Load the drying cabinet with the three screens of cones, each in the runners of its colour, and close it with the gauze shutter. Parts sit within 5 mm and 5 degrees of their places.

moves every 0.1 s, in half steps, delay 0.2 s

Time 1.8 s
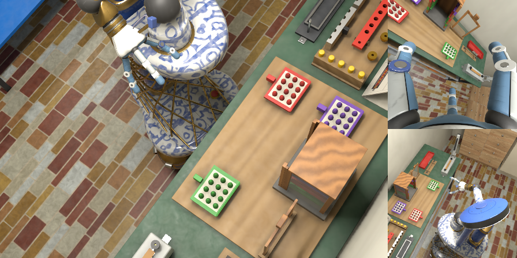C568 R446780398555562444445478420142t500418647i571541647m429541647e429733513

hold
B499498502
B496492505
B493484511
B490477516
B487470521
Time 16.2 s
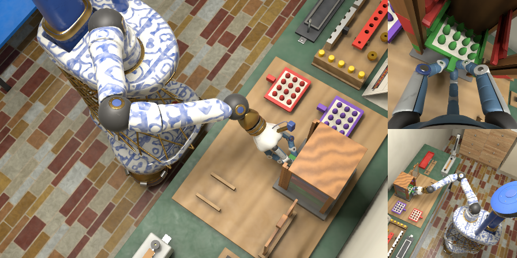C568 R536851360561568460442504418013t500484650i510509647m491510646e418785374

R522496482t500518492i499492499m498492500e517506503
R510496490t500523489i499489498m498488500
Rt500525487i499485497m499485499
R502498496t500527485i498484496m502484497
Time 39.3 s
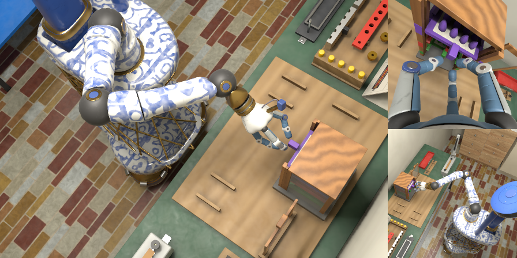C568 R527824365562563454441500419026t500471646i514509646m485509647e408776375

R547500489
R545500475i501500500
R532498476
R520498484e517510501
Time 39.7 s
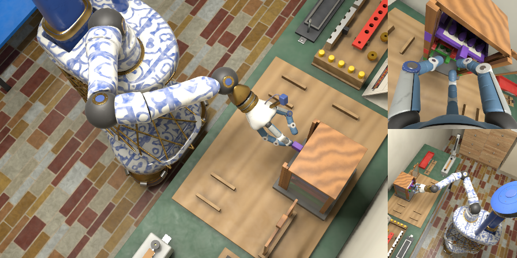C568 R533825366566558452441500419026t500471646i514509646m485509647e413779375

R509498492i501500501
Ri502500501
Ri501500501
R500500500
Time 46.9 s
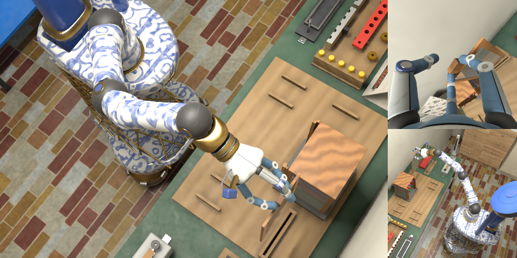C568 R519758313568555451456584532044t500462646i523510649m476511650e418770379

R523458586e498478513
R536486597e494492505
R543500602e498494504
R548506601
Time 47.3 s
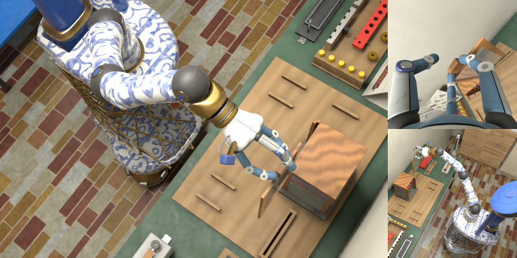C568 R521744327568555451456584532044t500462646i523510649m476511650e420761385

R553506595
R552508582
R547510571
R536510551
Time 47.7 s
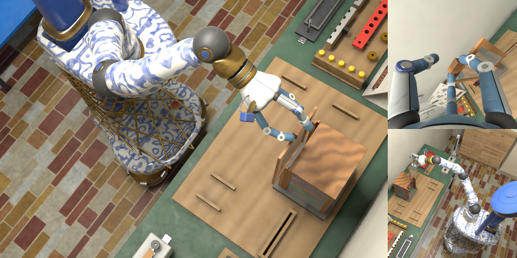C568 R531745348567554450456584532044t500462646i523510649m476511650e422759387

R524508535
R514504517501498499500
R504500507
R501500501
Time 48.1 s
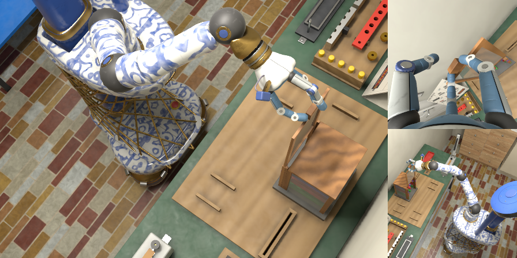C568 R538747358567555450456584532044t500462646i523510649m476511650e427757389

R500500500
hold
hold
R500506500
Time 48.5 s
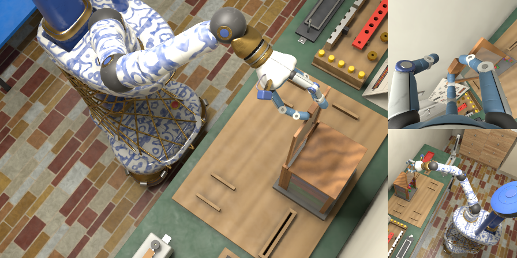C568 R539747359568554451456584532044t500462646i523510649m476511650e427757389

R501512501503500500500
R504514502
R504512502501498499500
hold
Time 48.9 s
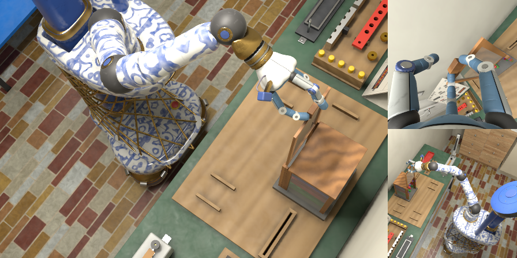C568 R539749359568555451456584533044t500462646i523510649m476511650e427758389

hold
hold
hold
R500500500
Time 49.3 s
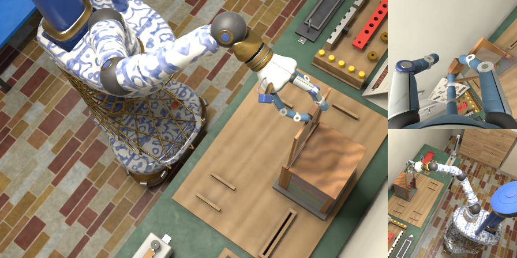C568 R539750359569555452457584533044t500462646i523510649m476511650e427759388

hold
R500502500
hold
hold
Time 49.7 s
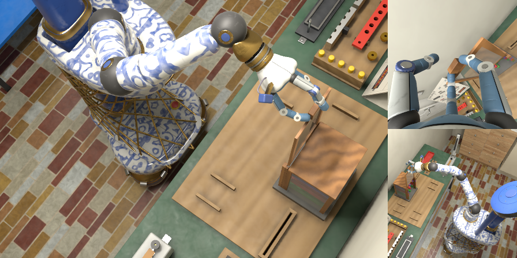C568 R539750359569555452456584533044t500462646i523510649m476511650e427759388

hold
R500500503
R503502503
R501506501
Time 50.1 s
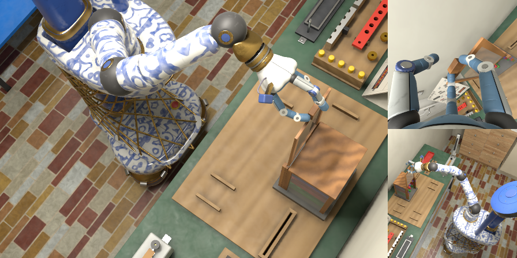C568 R539750359569555452457584533044t500462646i523510649m476511650e427759388

R500510500
R497512500
R497512503
R499514501
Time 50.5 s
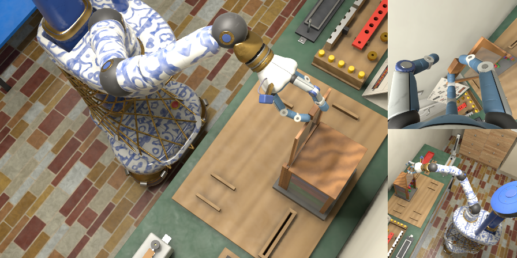C568 R539752359569555452457584533044t500462646i523510649m476511650e426759388

R499516499e497514491
R500512500
hold
hold
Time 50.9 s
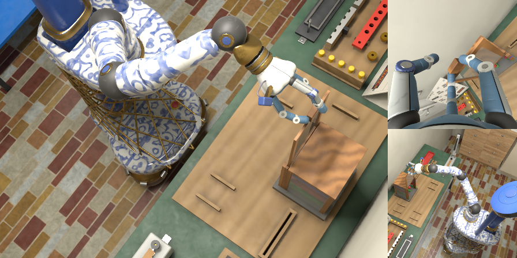C568 R539755360569555452457584533044t500462646i523510649m476511650e425761386

hold
R496516501500500497500
R491536503
R493558501500500497500
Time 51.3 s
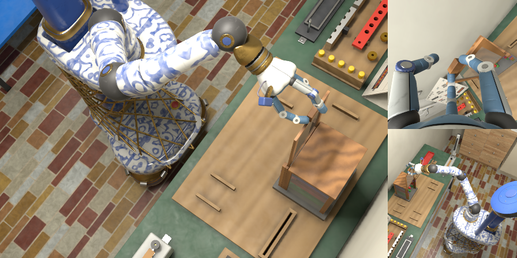C568 R539756360569554452457584533044t500462646i523510649m476511650e425762386

R497574500
R500586500
R500590500e485544475
R500594500e488548476
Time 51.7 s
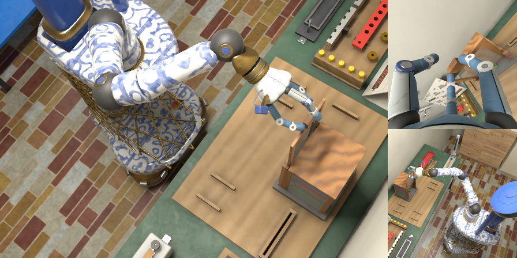C568 R538769360570552451459585533043t500462646i524508649m476509650e420767381

R500596500e489544480
R500594500e489542483
R499588501e493544484
R499572501
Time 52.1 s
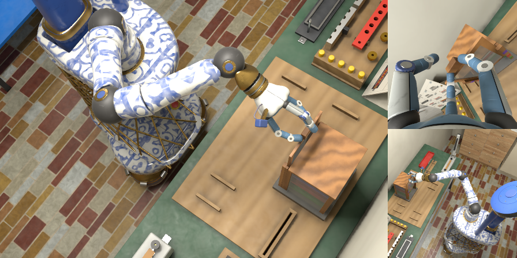C568 R538788360570552451459585533042t500462646i524507649m476508650e417776376

R499554501
R499536501
R499526501
R499514501
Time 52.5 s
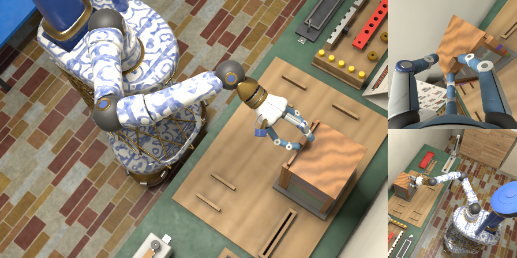C568 R538802360570552451459585533042t500462646i524507649m477508650e415783374

hold
hold
Ri510506500m490506500
hold
Ri509505499
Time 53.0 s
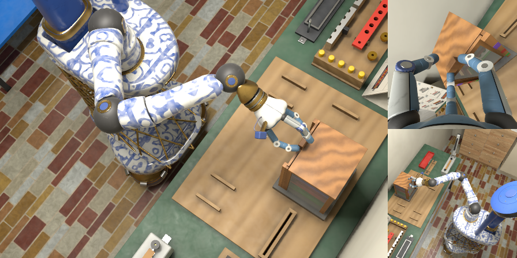C568 R538805360570552451459585533043t500462646i524507649m477508650e415785373

Ri509506499m491506499
Ri504506499m496505498
Ri502506499m499504498
Ri499504499m501503498
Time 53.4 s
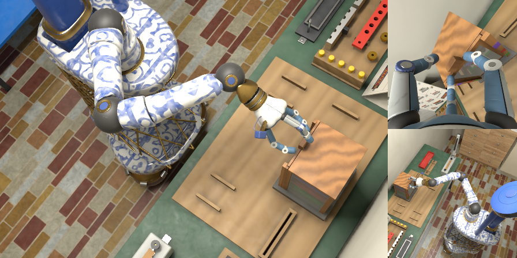C568 R538805360570553451459585533059t500462646i535514648m466516649e415785373

hold
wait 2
R487490509t500494500i504503499m496503499
R473480517t500489500i508505499m491505499
R455468523t500487500i511507500m489507500e466486499
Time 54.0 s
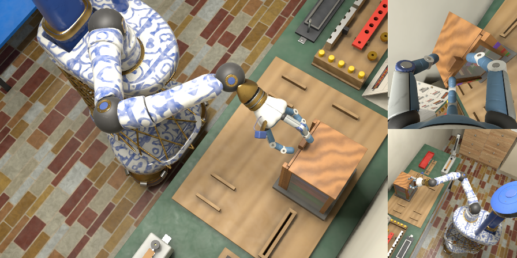C568 R538805360570553451459585533062t500462646i534519647m466519647e415785373

R441462519501500501500i508505500
R427456513m495503500
R419452507
R419454504e429486506
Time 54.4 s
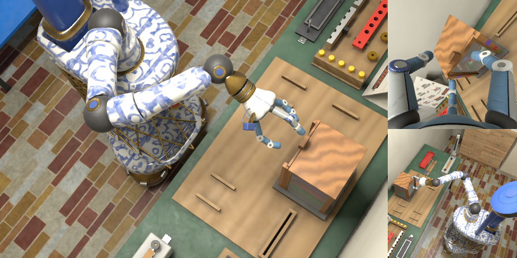C568 R529799364570553451459585533085t500449647i544525647m457525647e408782373

R429460503
R446470501
R463478502
R482488501
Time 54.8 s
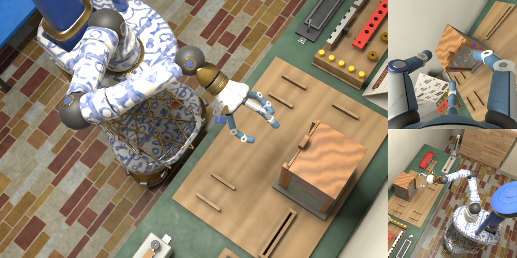C568 R513789365570553451459585533088t500448646i545526647m455526647e393778375

hold
hold
hold
hold
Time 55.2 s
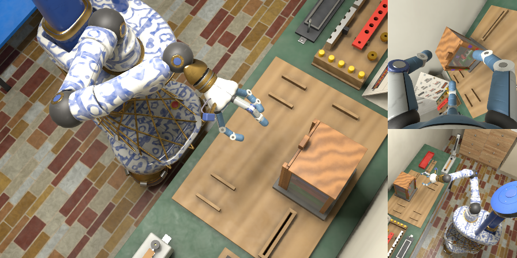C568 R508786365570553452459585533088t500448646i545526647m455526647e388777375

hold
hold
hold
hold
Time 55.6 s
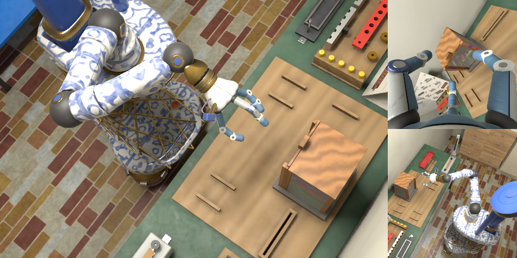C568 R508786365570553452459585533088t500448646i545526647m455526647e389777375

hold
hold
hold
hold
